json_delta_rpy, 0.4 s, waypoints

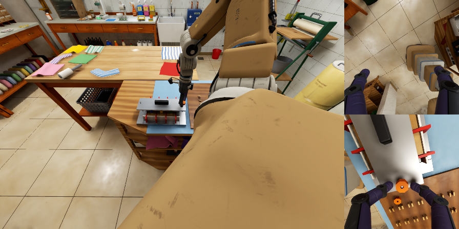R 239 -513 104, 0 0 -100, 16 -99 0, 34, tips 0 -25 146, 0 25 147. L 330 335 340, 0 0 -100, 0 -100 0, 126, tips 0 75 146, 0 -74 147. Base. Head -60 50. Camera 54 -68 565, 32 -55 -77, -87 -50 0

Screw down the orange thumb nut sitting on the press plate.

{"right": {"position": {"x": -0.4, "y": -0.4, "z": 0.1}, "rotation": {"roll": 0.0, "pitch": 0.1, "yaw": -0.7}, "grip": 0.20, "thumb": {"thumb_x": 0.0, "thumb_y": 4.0, "thumb_z": 0.0}, "index": {"index_x": 0.0, "index_y": -5.0, "index_z": 0.0}}, "left": {"position": {"x": 0.1, "y": 0.1, "z": 0.0}, "rotation": {"roll": 0.0, "pitch": -0.1, "yaw": 0.0}}, "base": {"forward": 0.2, "left": 0.2, "turn_left": 0.0}}
